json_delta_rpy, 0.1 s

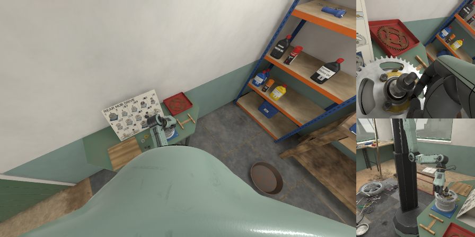R 548 49 144, -6 6 -100, 69 -72 -8, 0, tips 22 41 129, 25 68 131, 8 52 85, -14 48 76. Base. Head -3 58. Camera 98 -4 992, 53 -3 -85, -5 -100 0

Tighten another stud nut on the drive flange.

{"arm": {"position": {"x": -0.6, "y": 0.1, "z": -0.4}, "rotation": {"roll": 0.1, "pitch": 0.1, "yaw": -8.6}, "middle": {"middle_x": 0.0, "middle_y": 0.0, "middle_z": -1.2}}}
